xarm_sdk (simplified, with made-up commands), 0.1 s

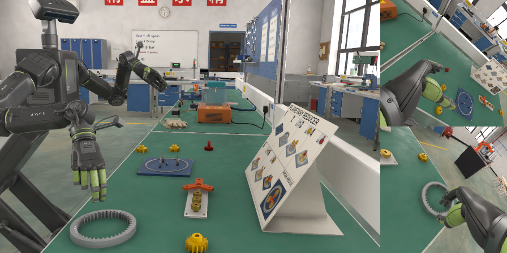R 321 -666 64, 2 -5 -100, 35 -93 6, 29, tips 15 25 124, 24 69 126, 6 69 125, -10 40 66, -22 40 59. L 463 97 302, 25 -86 -44, -85 -41 33, 96, tips 15 12 123, 21 -106 124, 4 -106 125, -13 -107 122, -28 -104 102. Base. Camera 479 -1445 399, 10 98 -20, 100 -10 2
right.set_servo_cartesian([320.7, -666.0, 64.5, 176.8, -0.1, 20.6])
right.set_gripper_position(258)
right.move_thumb(14.6, 25.0, 124.3)
right.move_index(24.0, 68.8, 125.7)
right.move_middle(5.9, 69.4, 125.1)
right.move_ring(-10.0, 40.3, 66.1)
right.move_little(-21.6, 39.5, 59.2)
left.set_servo_cartesian([462.7, 97.1, 302.0, 143.1, -56.6, -32.0])
left.set_gripper_position(850)
left.move_thumb(15.0, 11.9, 123.1)
left.move_index(21.1, -105.6, 124.2)
left.move_middle(4.0, -106.2, 125.3)
left.move_ring(-12.6, -106.9, 121.5)
left.move_little(-28.2, -104.4, 102.2)
base.move(0.0, 0.0, 0.0)

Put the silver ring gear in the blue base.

right.set_servo_cartesian([320.9, -665.9, 61.5, 176.8, 0.0, 20.6])
right.set_gripper_position(261)
right.move_thumb(14.7, 24.8, 124.3)
right.move_index(24.0, 69.0, 125.7)
right.move_middle(5.9, 69.6, 125.2)
right.move_ring(-10.1, 40.4, 65.6)
right.move_little(-20.9, 39.3, 58.4)
left.set_servo_cartesian([462.8, 97.0, 301.9, 143.1, -56.6, -32.0])
